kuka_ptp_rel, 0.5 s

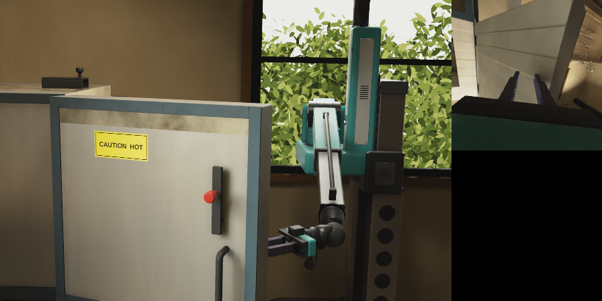R joints -84 70 312 81 59 -68, 377 896 915, 90 44 -4, -44 90 0, 40. Torso joints 686. Camera 440 2307 1425, 1 -99 -16, -100 -1 2

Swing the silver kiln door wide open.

PTP_REL {A1 -2.66, A2 -0.52, A3 -20.0, A4 0.84, A5 2.55, A6 0.14}
